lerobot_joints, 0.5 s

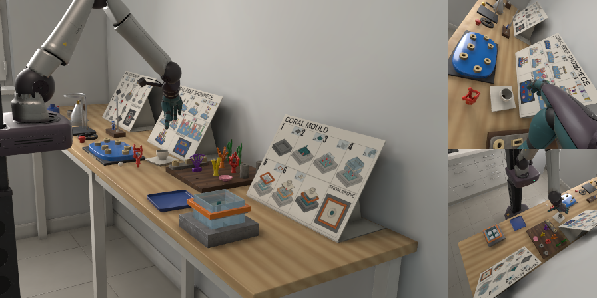R joints -5 36 -11 101 -118 -45 68, 544 82 178, 0 -1 -100, 47 89 -1, 96, tips 15 -30 113, 21 123 113, 4 124 114, -12 124 110, -29 120 90. Torso joints 793. Base. Camera -264 -1596 573, 52 82 -25, 85 -53 3
{"j1.pos": -4.9, "j2.pos": 36.2, "j3.pos": -10.5, "j4.pos": 101.1, "j5.pos": -117.6, "j6.pos": -45.1, "j7.pos": 68.0, "grip.pos": 100, "thumb_x.pos": 15.5, "thumb_y.pos": -29.7, "thumb_z.pos": 112.8, "index_x.pos": 21.4, "index_y.pos": 123.3, "index_z.pos": 113.0, "middle_x.pos": 4.3, "middle_y.pos": 123.9, "middle_z.pos": 114.3, "ring_x.pos": -12.3, "ring_y.pos": 124.0, "ring_z.pos": 110.5, "little_x.pos": -29.1, "little_y.pos": 119.5, "little_z.pos": 89.9, "t1.pos": 792.8, "forward.pos": 0.0, "left.pos": 0.0, "turn_left.pos": 0.0}

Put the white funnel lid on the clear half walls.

{"j1.pos": -14.9, "j2.pos": 43.6, "j3.pos": -6.9, "j4.pos": 97.8, "j5.pos": -103.9, "j6.pos": -24.9, "j7.pos": 78.4, "grip.pos": 100, "thumb_x.pos": 15.5, "thumb_y.pos": -29.7, "thumb_z.pos": 112.8, "index_x.pos": 21.4, "index_y.pos": 123.3, "index_z.pos": 113.0, "middle_x.pos": 4.3, "middle_y.pos": 123.9, "middle_z.pos": 114.3, "ring_x.pos": -12.8, "ring_y.pos": 124.8, "ring_z.pos": 109.8, "little_x.pos": -29.2, "little_y.pos": 119.5, "little_z.pos": 89.9, "t1.pos": 792.8, "forward.pos": 0.0, "left.pos": -0.1, "turn_left.pos": 0.0}
